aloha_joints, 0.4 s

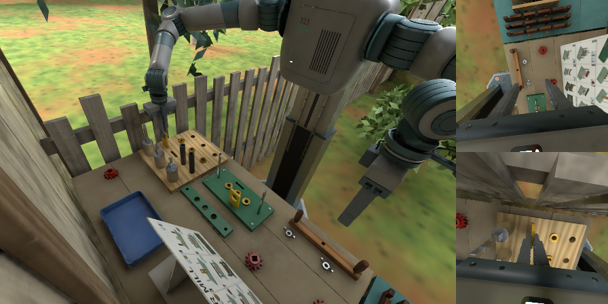R joints 69 63 -99 106 -108 66 -42, 510 -399 76, 0 0 -100, -100 0 0, 7. L joints 87 72 -88 129 89 -89 -33, 448 367 295, 0 0 -100, 100 0 0, 70. Torso joints 875. Base. Camera 869 351 683, -55 -51 -66, -73 68 9
[1.514, 1.249, -1.539, 2.254, 1.545, -1.561, -0.569, 0.55, 1.200, 1.091, -1.725, 1.849, -1.893, 1.158, -0.728, 0.05, 0.875, 0.000, 0.000, 0.000]

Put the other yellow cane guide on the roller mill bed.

[1.514, 1.248, -1.538, 2.253, 1.546, -1.562, -0.569, 0.55, 1.228, 1.021, -1.740, 2.057, -1.962, 1.256, -0.453, 0.00, 0.875, 0.000, 0.000, 0.000]
